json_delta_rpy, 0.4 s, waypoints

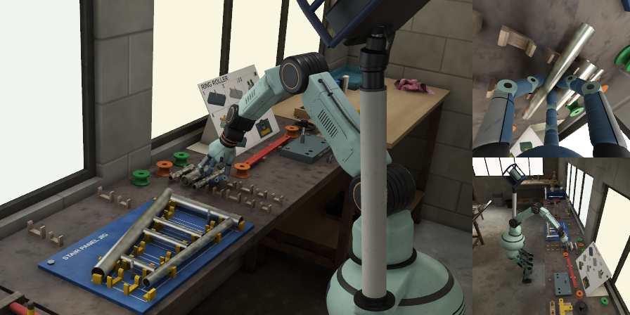R 602 -230 859, 41 0 -91, 91 0 41, 20, tips 0 -21 146, 14 9 144, -14 9 145. Base. Camera -382 1378 1707, 45 -81 -38, -86 -51 7

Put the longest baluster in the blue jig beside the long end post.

{"arm": {"position": {"x": -8.8, "y": 23.0, "z": 58.8}, "rotation": {"roll": -0.3, "pitch": -3.5, "yaw": 10.7}, "grip": 0.04, "thumb": {"thumb_x": 0.0, "thumb_y": 9.8, "thumb_z": -4.0}, "index": {"index_x": -1.0, "index_y": -6.0, "index_z": -2.0}, "middle": {"middle_x": 1.5, "middle_y": -6.5, "middle_z": -2.0}}, "base": {"forward": 0.0, "left": 0.1, "turn_left": 0.0}}
